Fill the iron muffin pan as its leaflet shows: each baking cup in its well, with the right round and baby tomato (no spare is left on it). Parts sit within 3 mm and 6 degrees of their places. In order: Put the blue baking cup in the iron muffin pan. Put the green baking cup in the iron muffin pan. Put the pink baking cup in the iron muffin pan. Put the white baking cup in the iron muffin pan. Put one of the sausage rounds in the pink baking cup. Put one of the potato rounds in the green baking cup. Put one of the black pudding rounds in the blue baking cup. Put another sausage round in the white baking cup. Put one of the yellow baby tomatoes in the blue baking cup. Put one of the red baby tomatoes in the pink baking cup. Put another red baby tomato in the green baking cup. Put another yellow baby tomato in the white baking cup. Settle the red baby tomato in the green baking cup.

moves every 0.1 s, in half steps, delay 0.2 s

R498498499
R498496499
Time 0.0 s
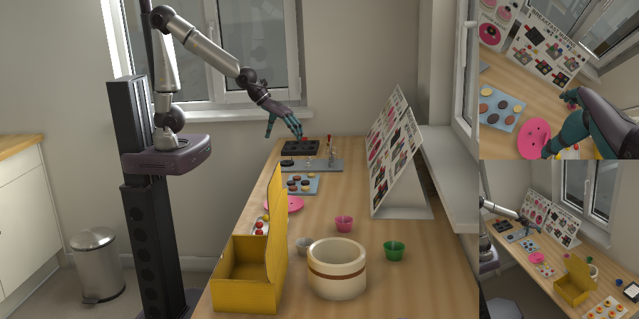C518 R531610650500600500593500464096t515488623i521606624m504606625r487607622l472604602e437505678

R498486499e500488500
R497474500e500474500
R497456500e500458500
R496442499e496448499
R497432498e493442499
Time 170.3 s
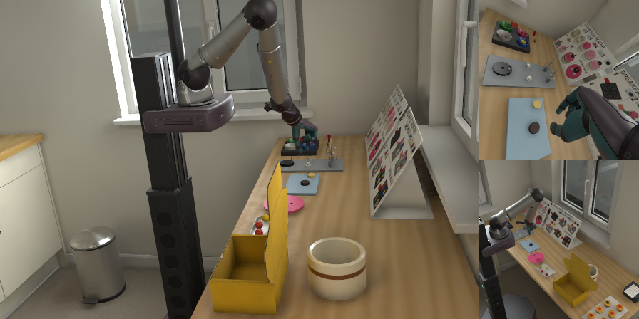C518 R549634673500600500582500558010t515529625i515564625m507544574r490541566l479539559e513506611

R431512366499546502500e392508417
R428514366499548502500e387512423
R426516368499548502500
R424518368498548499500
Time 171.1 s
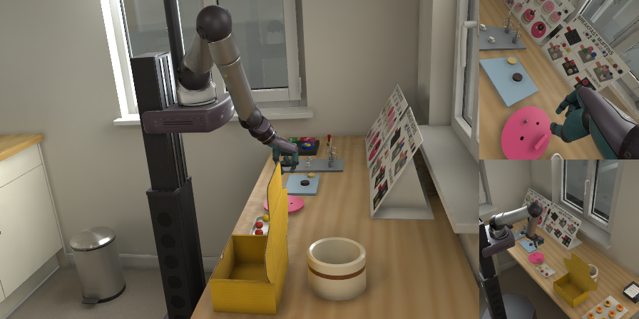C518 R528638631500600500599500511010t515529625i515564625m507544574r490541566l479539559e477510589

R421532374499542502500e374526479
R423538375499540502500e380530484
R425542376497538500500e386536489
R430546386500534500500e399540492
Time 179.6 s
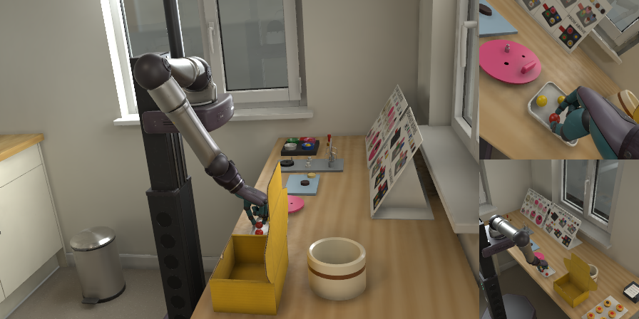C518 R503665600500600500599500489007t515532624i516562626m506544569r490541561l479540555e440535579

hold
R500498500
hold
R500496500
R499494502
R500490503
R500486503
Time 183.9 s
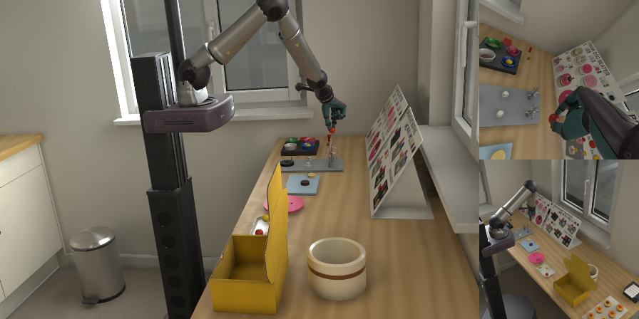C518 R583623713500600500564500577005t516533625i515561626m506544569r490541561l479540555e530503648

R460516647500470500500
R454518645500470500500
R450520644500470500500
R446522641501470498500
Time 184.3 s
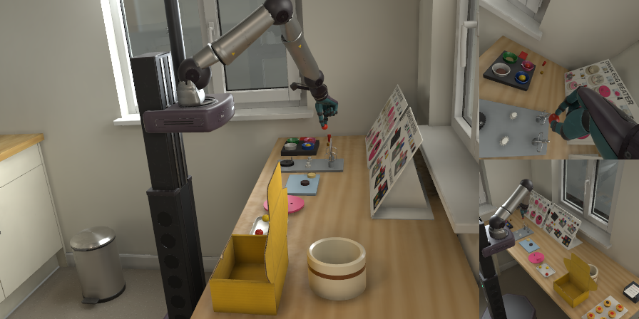C518 R578625736500600500551501586005t516533625i515561626m506544569r490541561l479540555e534507663

R443526639501472498500
R440530636501472498500t500505499i501494499
R439532635501474498500
R439536635500476500500t499503499i500497499
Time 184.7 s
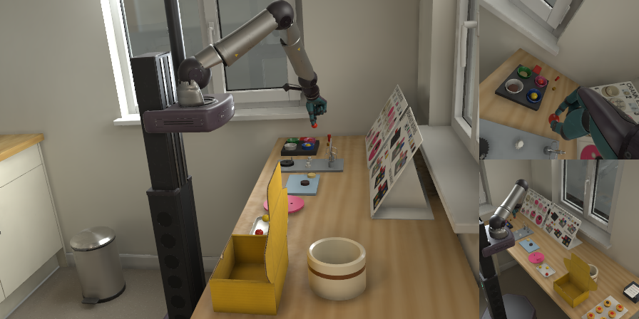C518 R570630758500600500537500593000t516536624i516557625m506544569r490541561l479540555e536512678

R440540631500476500500t499498501i499502501m500499506r500499505l500499504
R454530596t500501500i500498500m500499504r500499504l500499503
R474518556t500498501i500502501m500500504r500500504l500499503
Ri500501500
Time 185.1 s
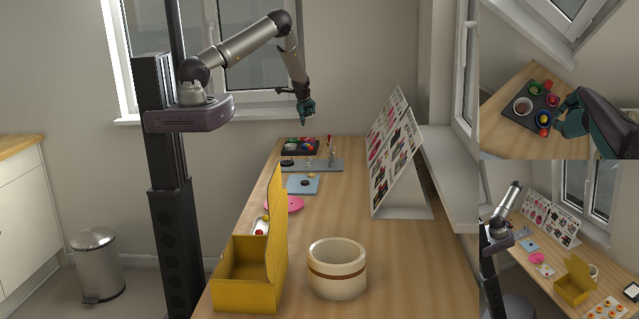C518 R561636778500600499524501597000t515537624i516556625m506543573r490540564l478539558e535520693

R495500503t500499500
hold
R498498499t500498500i500503500
R503498490502504501500t500486500i499514500
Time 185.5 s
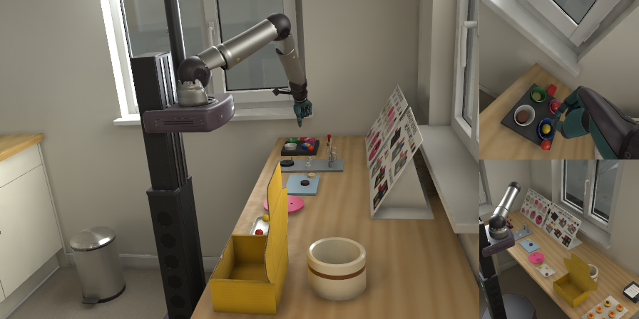C518 R560637781500600500523500597000t515537624i516557625m506544574r490541566l478539559e535522695

R509498476505512504500
R512502466509522507500
R514506463514532511500
R515510466516538515500
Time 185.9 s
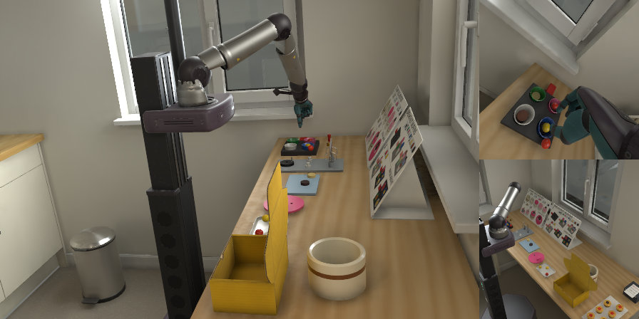C518 R561637779498600502528499596018t515524624i515570625m506544574r490541566l478539559e536522693

R512514469518540516500
R510516472518542516500
R510516472519542515500
R508516473519544515500
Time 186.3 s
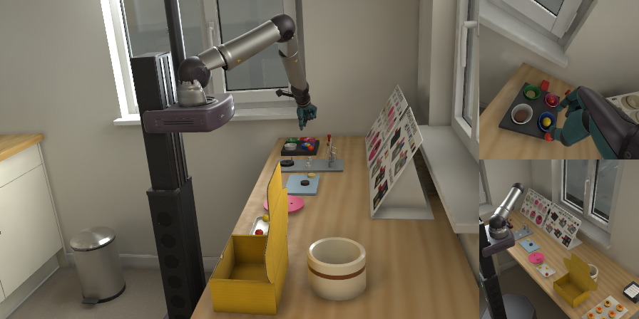C518 R564639774491599512547494588020t515523624i515571625m506544574r490541566l478539559e539523687

R508514473519544515500
R507516475518544516500
R507516475518542516500
R506516477518542516500
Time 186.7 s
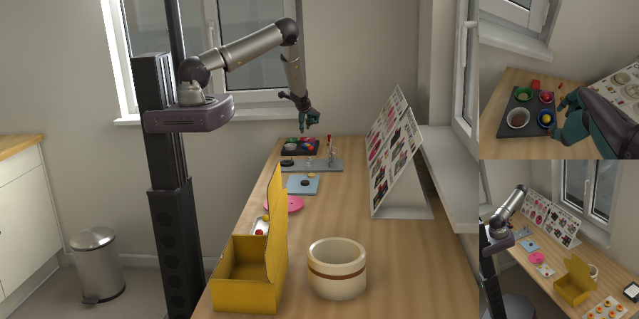C518 R565641771487596524567491573020t515523624i515571625m506544574r490541566l478539559e541527682

R506516477519542515500
R506518477519544515500
R506520477519544515500
R506520477519544515500
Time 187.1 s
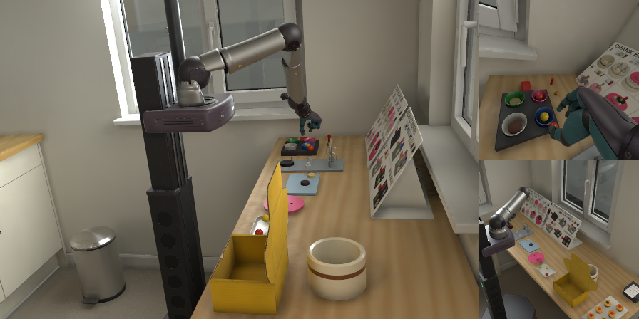C518 R566644768486592536583491555020t515523624i515571625m506544574r490541566l478539559e543531677

R505520478519542515500
R505524478518542516500
R505526478518542516500
R505530478516540515500
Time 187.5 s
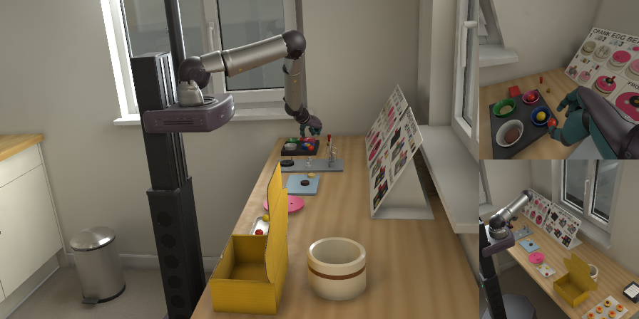C518 R568647765488587548594494534020t515523624i515571625m506544574r490541566l478539559e545538672

R503532480516534512500
R502526484511524509500
hold
hold
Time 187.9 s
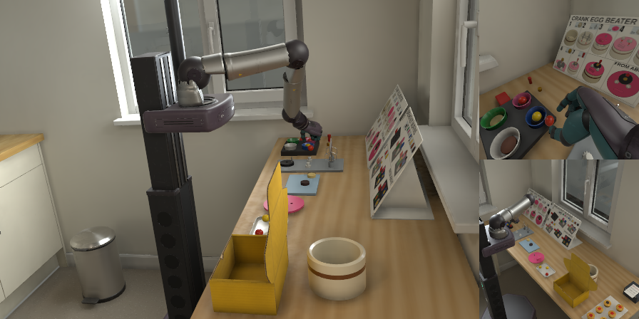C518 R569652762492582557599499515020t515523624i515571625m506544574r490541566l478539559e546546668

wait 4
R497498498
R495498496
hold
hold
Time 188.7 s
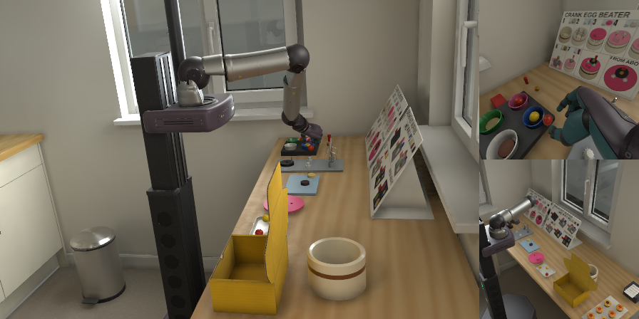C518 R569653762492581558599500512020t515523624i515571625m506544574r490541566l478539559e546547667

hold
R503518510506492499500
R508536522510484500500
R508550529512484502500
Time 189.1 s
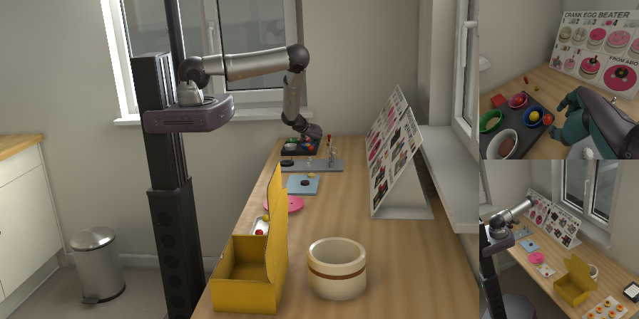C518 R569653762492581558599500513020t515523624i515571625m506544574r490541566l478539559e546548667

R503550528
R499536520
hold
hold
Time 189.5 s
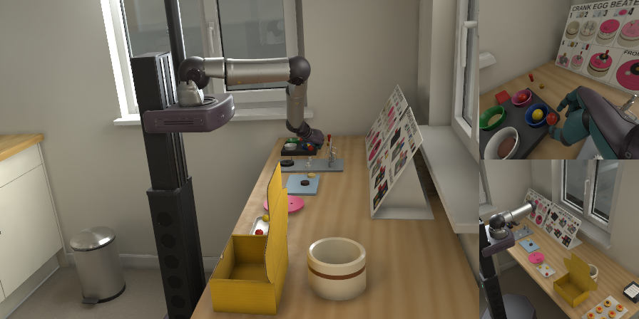C518 R570661767487578561598500520020t515523624i515571625m506544574r490541566l478539559e546559666

R497500500
hold
hold
R497500500t500511500i501488500
hold
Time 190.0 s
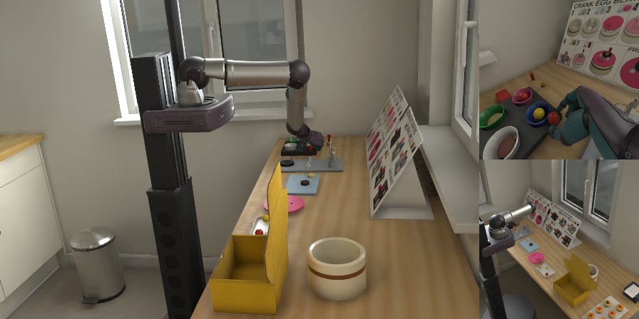C518 R570662767487578562598500520020t515523624i515571625m506544574r490541566l478539559e546560666

Rt500511500i501489500
R497498500t500500499i500497499
Rt500503499i500494498m500500498r500500498l501500499
Rm500500497r500500497l501501498
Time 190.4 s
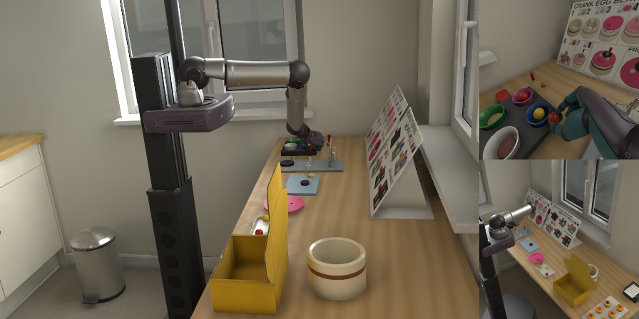C518 R570662767487578562598500520009t515529625i516562626m506544574r490541566l478539559e546561666

Rt501507499i501494499m500500497l501500497
R498498499m500500497r500500497l500500498
hold
hold
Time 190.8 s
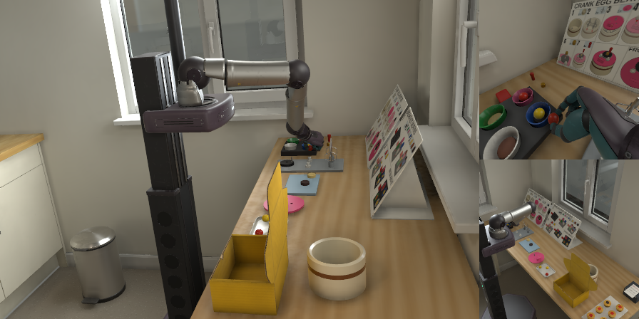C518 R570662768487578562598500520009t515529625i516562626m506544571r490541563l479539556e546561666

Rm500500498l500501499
R498496499
hold
hold
R498494499
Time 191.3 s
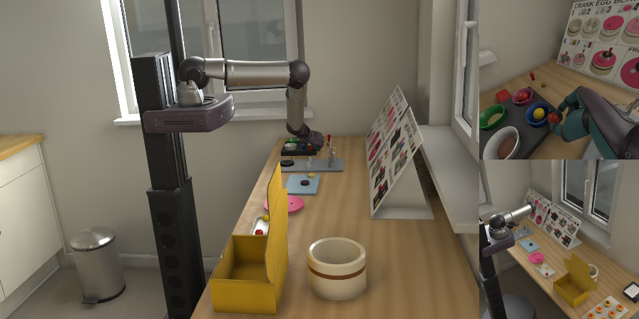C518 R570662768487578562598500520009t515529625i516562626m506544568r490541561l479540555e546560666

R497492498
R498488496
R498486496
R498488496
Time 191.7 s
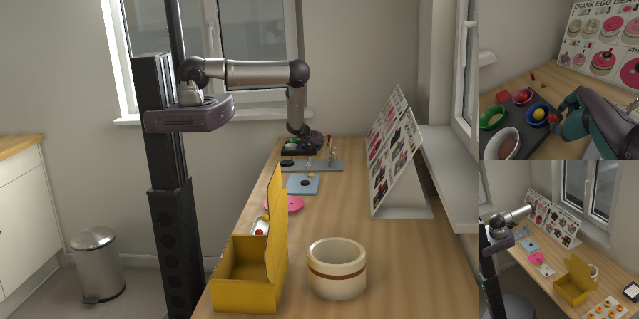C518 R570661767487578562598500520009t515529625i516562626m506544568r490541561l479540555e546560666

hold
hold
hold
R498482499
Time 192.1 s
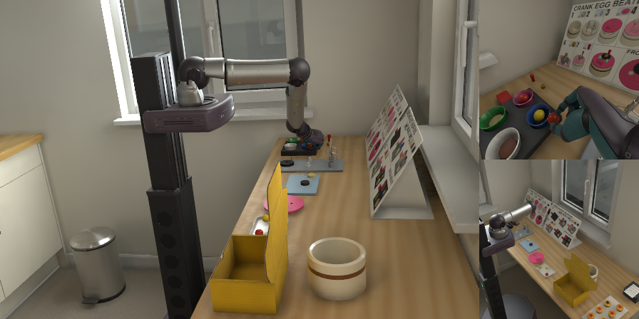C518 R570660767487578562598500520009t515529625i516562626m506544568r490541561l479540555e546558666

R497468500498498499500
R494454511492492494500
R487448523486484486500
R481454536479476481500
R478464544476470476500e487430581
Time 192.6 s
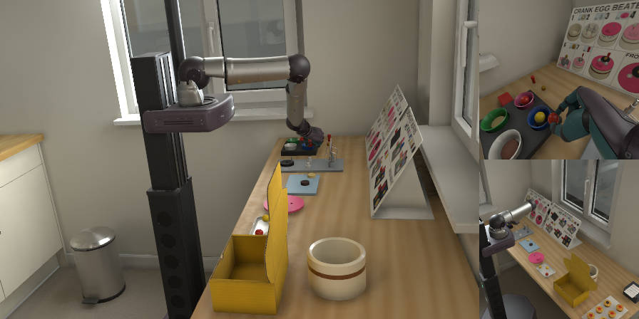C518 R570655768487579560597499522009t515529625i516562626m506544568r490541561l479540555e546551669

R477474545474468474500
R477480545474466474500
R478486544473468473500
R478488544473468473500
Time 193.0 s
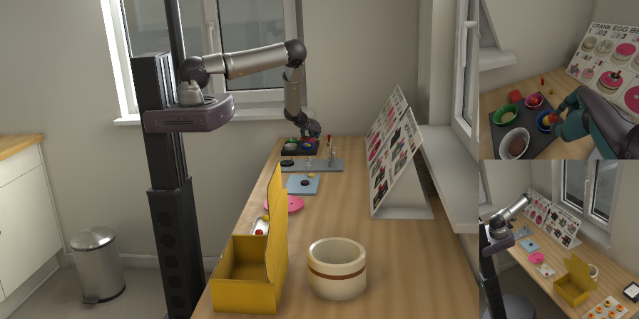C518 R567650774489587548592491537009t515529625i516562626m506544568r490541561l479540555e544541681

R478488544473468473500
R479490542473466473500
R479492539473466473500
R479494539473466473500
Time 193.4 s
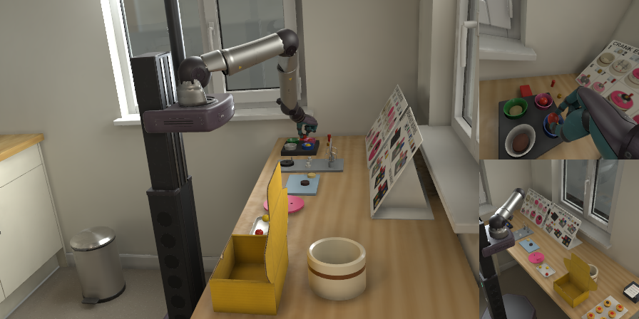C518 R564649781496595531581485557009t515529625i516562626m506544568r490541561l479540555e538533696

R479494539473468473500
R478494541473468473500
R478494541473468473500
R476496540473466473500
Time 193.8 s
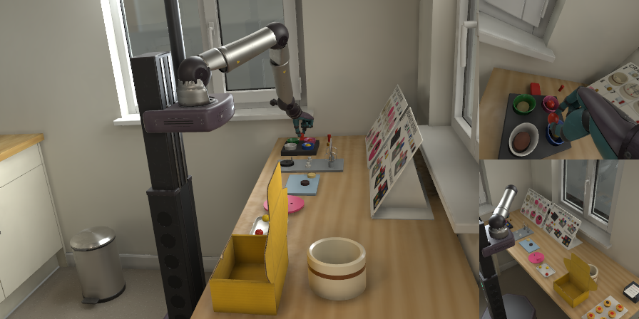C518 R562649786504598518569484571009t515529625i516562626m506544568r490541561l479540555e530528709

R478498541473466473500
R478500541473468473500
R476500543474468472500
R474502546474468472500
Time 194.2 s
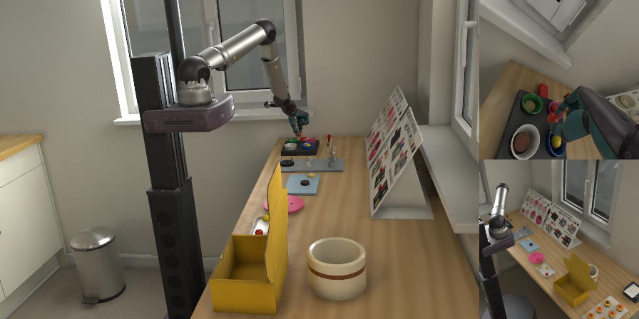C518 R559649793517598504550488585009t515529625i516562626m506544568r490541561l479540555e518526722

R471506546473466473500
R471508549474468474500
R473512547477472477500
R475516544482478481500
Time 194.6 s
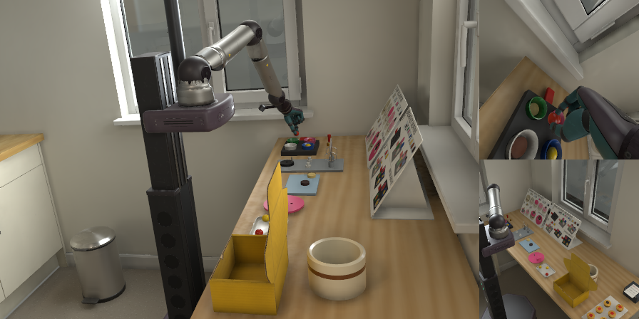C518 R556650799529595495535494593009t515529625i516562626m506544568r490541561l479540555e505528734

R481512531489486488500
R489508517495492493500
hold
R498500499
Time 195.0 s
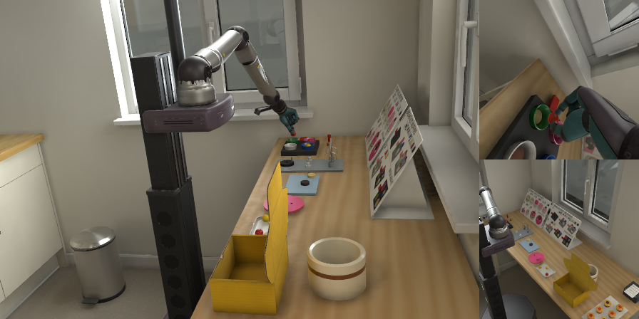C518 R553652805539592490524500597009t515529625i516562626m506544568r490541561l479540555e495533741

hold
hold
R497516498
R497534498
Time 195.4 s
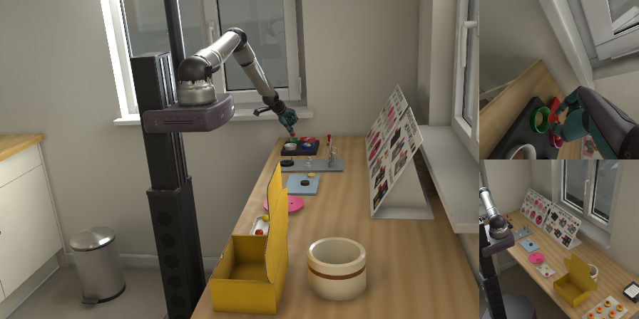C518 R553652806540591491523500597009t515529625i516562626m506544568r490541561l479540555e495533741

R498546496
R500544497
R500530497
hold
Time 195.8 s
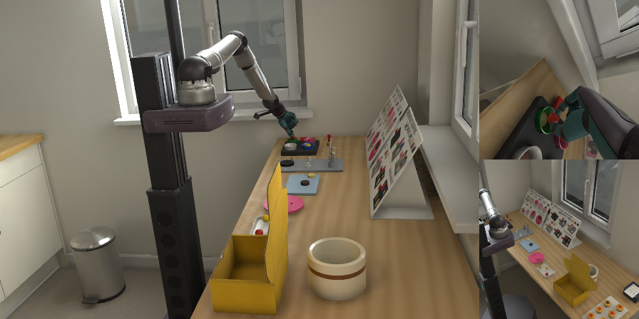C518 R553658805540591491523500597009t515529625i516562626m506544568r490541561l479540555e495538742

hold
hold
hold
Rt500504499i500495499
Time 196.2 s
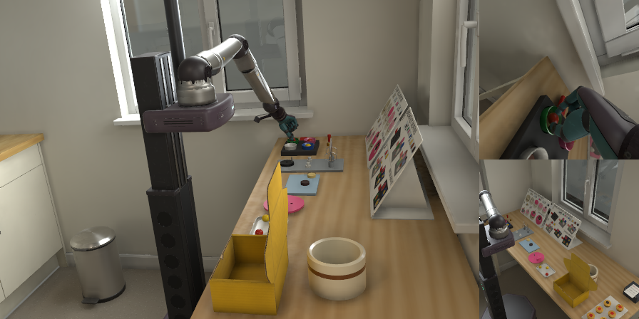C518 R553660805540591491523500597009t515529625i516562626m506544568r490541561l479540555e496540742

Rt500501500i500498500
Rt500499500i500501500
Rt500497500i500503500
Rt500496500i500504500
Rt500497500i500503500
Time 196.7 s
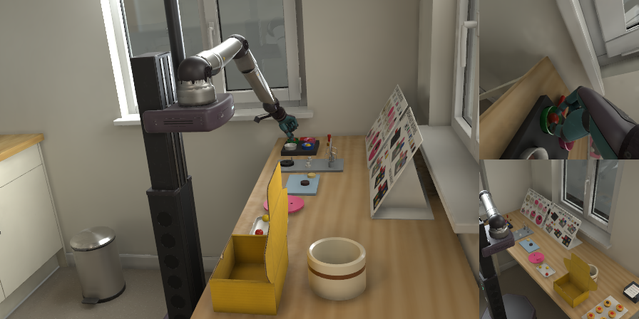C518 R553660805540591491523500597011t515528625i516563627m506544568r490541561l479540555e496540742

hold
Rt500497500i499504500
Rt500496500i499505500
hold
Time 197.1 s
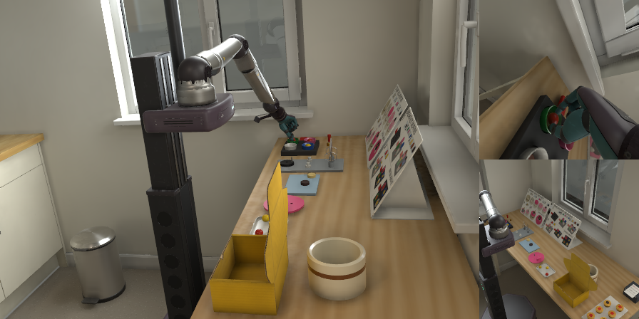C518 R553660805540591491523500597012t515527625i516563626m506544568r490541561l479540555e496540742

R497496498i499505500
R498480493t501496501
R498460483500502500500i500505501
R499444453502508501500t500502500i500498500m500499506r500500504l500499504
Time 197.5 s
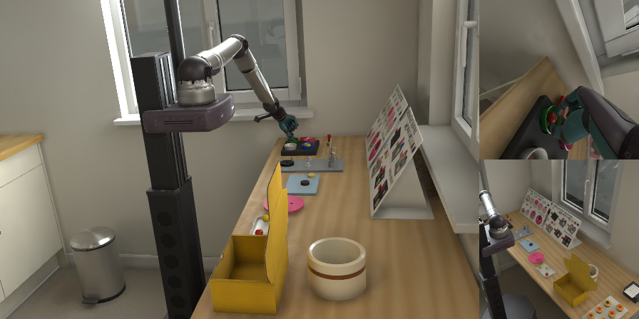C518 R553660805540591491523500597014t515526624i515565625m507544568r490541561l479540555e496539742

R498436419503512502500t500507499i501493499m500499504r500500502l500499502
R501440386505518504500t500503499i500497499m500500505r500500504l500499503
R502448366505520504500t500502500
R503458354506522505500
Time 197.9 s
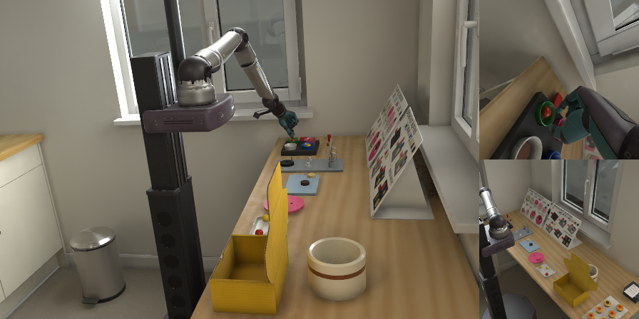C518 R552652798539592490527499596011t515528624i516564625m507543572r490540564l478539558e499527737

R505466348506524505500e557430428
R507472347506526505500e557440425
R508476345506528505500
R507480347506528505500
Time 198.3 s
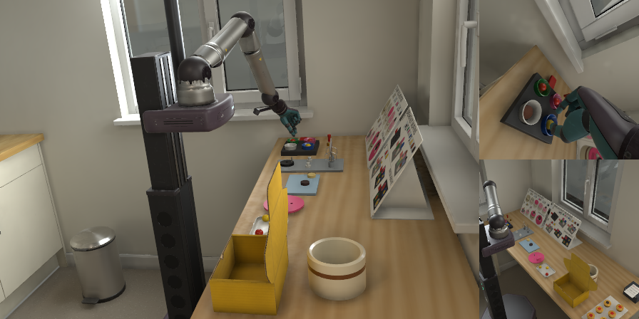C518 R553645776535593489539496592011t515528624i515565625m507543574r490540566l478539559e507515726

R505482346508530506500
R504484344508530506500
R502488343508532506500
R499490344508532506500
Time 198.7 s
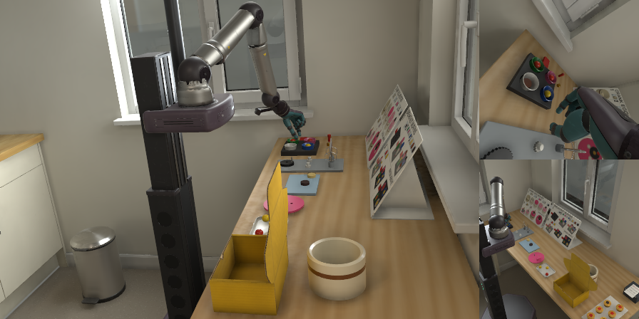C518 R555643752531594488552494585011t515529625i515565625m507543574r490540566l478539559e515508714

R496492344508532506500
R494494344508534506500
R491496344508534506500
R485496345508534506500
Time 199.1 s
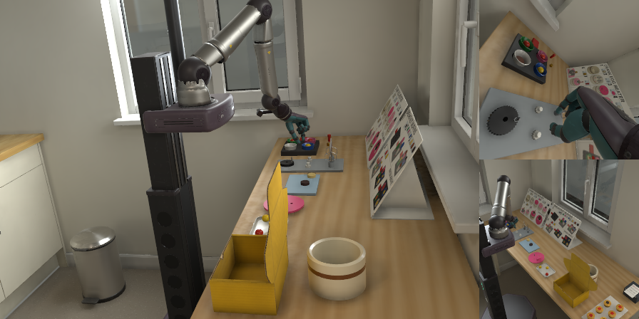C518 R555641728526596487566492574011t515529625i515565625m507543574r490540566l478539559e523505701

R481498344509534507500
R475498345509534507500
R471500347509536507500
R467502349508536506500
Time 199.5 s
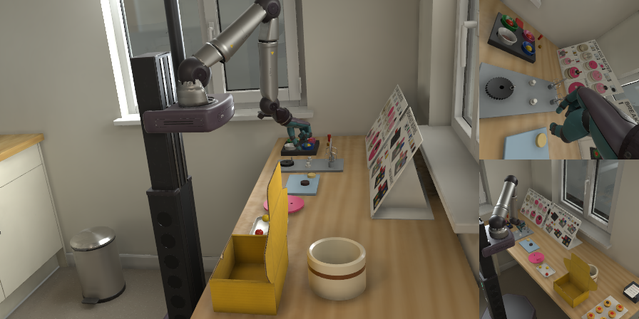C518 R553641704520597487579492561011t515529625i515565625m507543574r490540566l478539559e529505687

R463504348508536506500
R457506348508534506500
R453508350509534507500
R449508352511532506500
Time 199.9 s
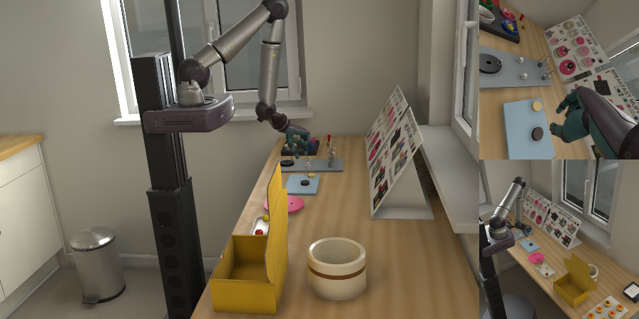C518 R548641680514598489589492544011t515529625i515565625m507543574r490540566l478539559e534506671

R446510352509532505500
R445512354508532506500
R441514356508532506500
R441514356508530506500
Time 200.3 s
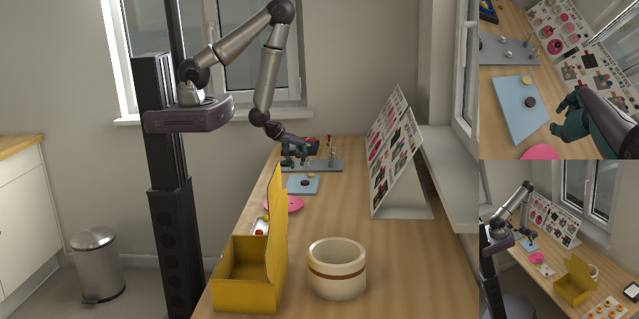C518 R540643657509599492596494527011t515529625i515565625m507543574r490540566l478539559e535510651

R438516356508530506500
R438518356506528505500e467524387
R437522358506526505500e465526393
R438526359506524505500e462530400
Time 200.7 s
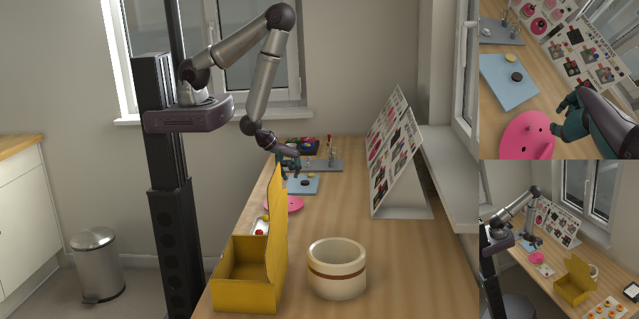C518 R532645635505600495599496511011t515529625i515565625m507543574r490540566l478539559e531513632

R440530360506524505500
R446534372505520504500
R453534386505518504500
R463532409503514502500
